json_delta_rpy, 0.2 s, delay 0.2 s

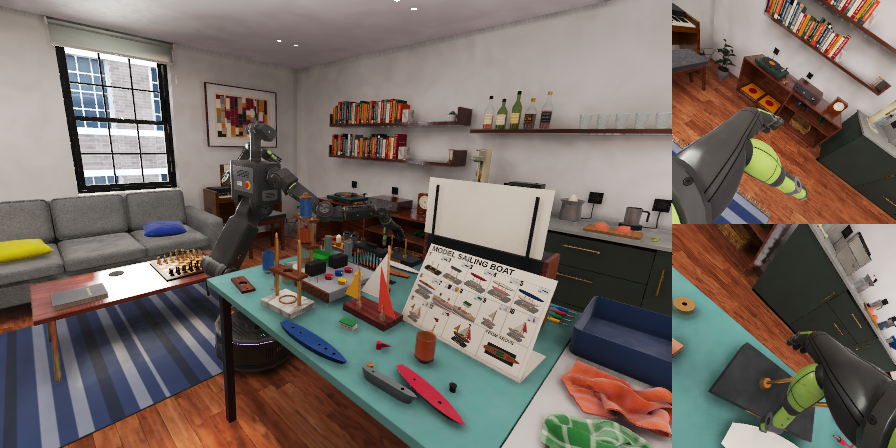R 404 -749 869, 0 -14 -99, 100 -4 0, 96, tips 15 -20 118, 21 114 120, 4 115 121, -13 115 117, -28 112 97. L 482 348 1264, 50 -73 -47, -79 -61 10, 96, tips 15 12 123, 21 -106 124, 4 -106 125, -13 -107 122, -28 -104 102. Base. Camera -1126 -1680 1404, 73 64 -24, 67 -74 3

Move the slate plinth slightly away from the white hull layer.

{"right": {"position": {"x": -11.0, "y": -7.6, "z": -19.0}, "rotation": {"roll": 2.2, "pitch": 1.6, "yaw": -1.6}}, "left": {"position": {"x": 0.1, "y": -6.0, "z": 1.6}, "rotation": {"roll": 0.3, "pitch": 0.0, "yaw": 0.0}}, "base": {"forward": 1.8, "left": -21.7, "turn_left": 0.0}}
